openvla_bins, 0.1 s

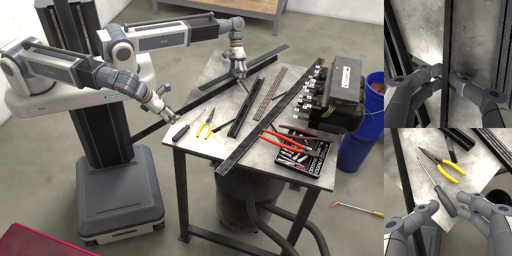R -70 -50 1248, 56 38 73, 39 66 -64, 23, tips 0 -21 145, 12 20 147, -12 20 146. L 214 -228 1571, 8 96 26, -53 -18 83, 3, tips 0 8 144, 12 -13 147, -12 -11 147. Camera 1010, -2 -69 -73

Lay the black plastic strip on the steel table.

128 128 128 128 128 128 47 128 128 128 128 128 128 128 128 128 127 127 129 128 128 128 35 128 134 128 128 124 128 128 124 128
